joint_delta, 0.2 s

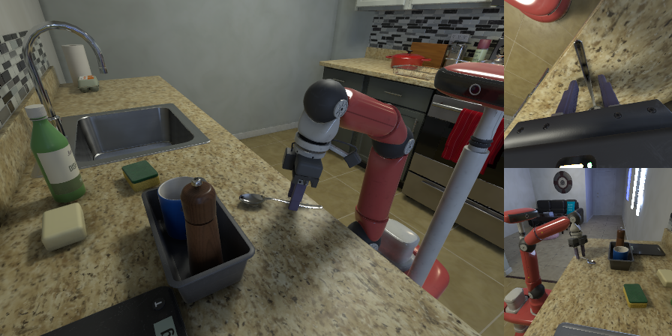R joints 20 -4 27 73 -5 103 40, 414 36 930, 14 -10 -98, 57 82 -1, 36. Torso joints 178. Camera 724 410 1279, -42 -76 -49, -88 48 0

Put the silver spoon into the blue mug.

R500498499511502491499500
